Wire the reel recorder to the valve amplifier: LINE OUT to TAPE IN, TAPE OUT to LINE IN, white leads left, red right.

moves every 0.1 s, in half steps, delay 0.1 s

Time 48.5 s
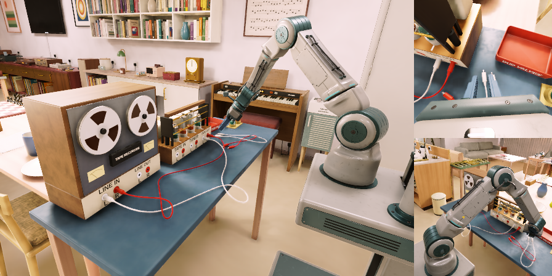C523 R523607530444583509515500599024e574495468

R489536501
R493526499
R499520499
R501512501
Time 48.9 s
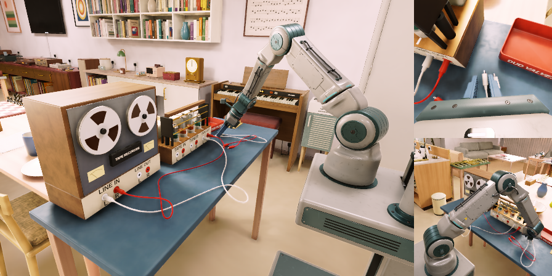C523 R521614529444583508514500599024e573499471

hold
hold
R500498500500500500476
hold
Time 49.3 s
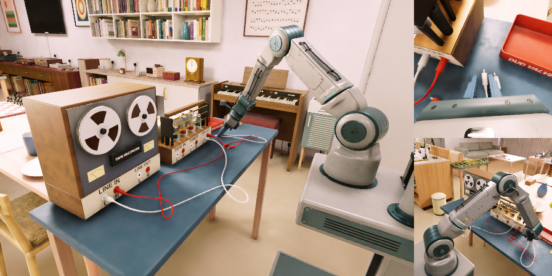C523 R521615530444583508514500599023e573500471

hold
hold
hold
hold
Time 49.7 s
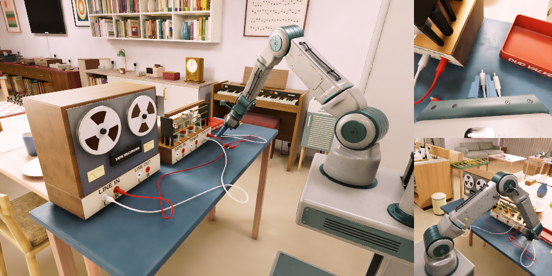C523 R521615530444583508514500599012e573500471

hold
R503488500
R507470498
R512446492500508500500
R513434479500516500500
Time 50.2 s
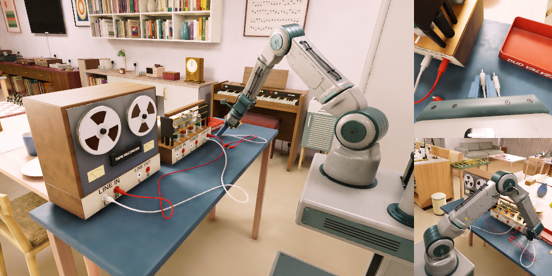C523 R522611530444583509515500599012e574496468

R508436449500526500500
R502448419500532500500
R496462400500534500500
R494474396499534499500
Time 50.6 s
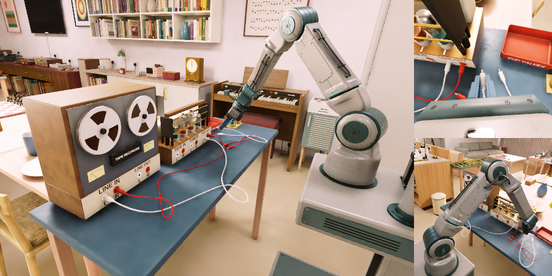C523 R524600520446582518531500595012e578485457

R494484393499526499500
R494486390499516499500
R491488387
R489488389500502500500
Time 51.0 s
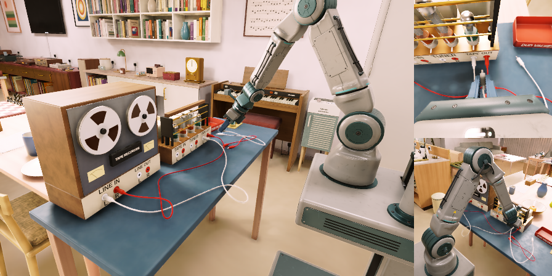C523 R523595498451583527548500588012e582475441

R489488389
R491488387
R489488389
R488488390
